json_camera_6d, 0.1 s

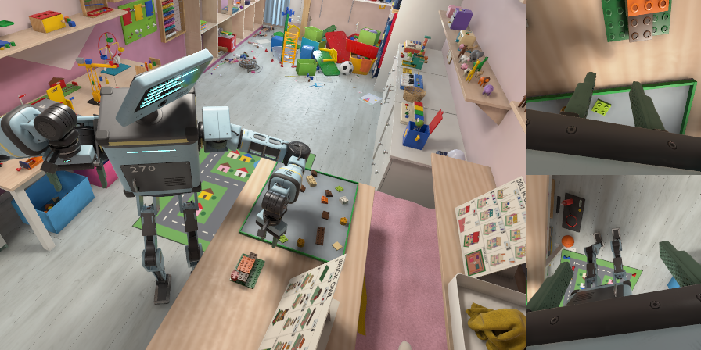R -516 28 914, -7 76 65, -98 7 -19, 110. L 24 251 1233, -8 75 65, -76 -47 45, 44. Base. Camera 1081, 8 -76 -65
{"right": {"position": [-0.516, 0.028, 0.914], "rotation": [0.190, 0.650, -0.736, -0.979, 0.068, -0.192], "gripper": 0.110}, "left": {"position": [0.024, 0.251, 1.233], "rotation": [-0.648, 0.460, -0.607, -0.758, -0.469, 0.454], "gripper": 0.044}, "base": [0.000, 0.000, 0.000]}

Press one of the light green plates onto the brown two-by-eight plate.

{"right": {"position": [-0.516, 0.028, 0.914], "rotation": [0.189, 0.650, -0.736, -0.979, 0.068, -0.192], "gripper": 0.110}, "left": {"position": [0.061, 0.230, 1.267], "rotation": [-0.755, 0.383, -0.532, -0.651, -0.537, 0.536], "gripper": 0.043}, "base": [0.000, 0.000, 0.000]}
